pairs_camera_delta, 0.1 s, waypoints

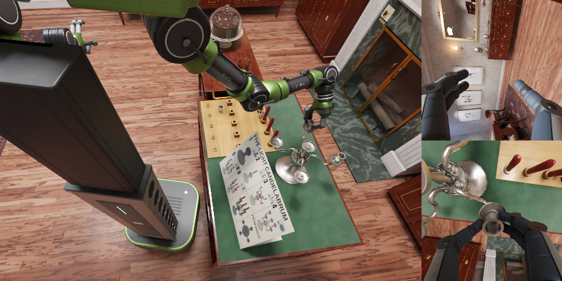R 472 -78 1005, -2 56 83, -34 -78 53, 23, tips 0 -20 146, 12 20 147, -12 20 147. L -573 -481 975, -12 -73 67, -1 67 74, 80, tips 0 49 146, 12 -48 147, -12 -48 147. Base. Camera 1817, 2 -53 -85

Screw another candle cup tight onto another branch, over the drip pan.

R: position x=+0 y=+1 z=+1 rotation rx=+0.0 ry=-0.1 rz=-0.4 grip=-5 thumb thumb_x=+0 thumb_y=+6 thumb_z=-3 index index_x=+0 index_y=-4 index_z=-2 middle middle_x=+0 middle_y=-3 middle_z=-2 | L: position x=+1 y=+0 z=+0 rotation rx=-0.6 ry=-0.3 rz=+0.0 grip=+1 thumb thumb_x=+0 thumb_y=+0 thumb_z=+0 index index_x=+0 index_y=+0 index_z=+0 middle middle_x=+0 middle_y=+0 middle_z=+0 | base forward=+0 left=+0 turn_left=+0.0
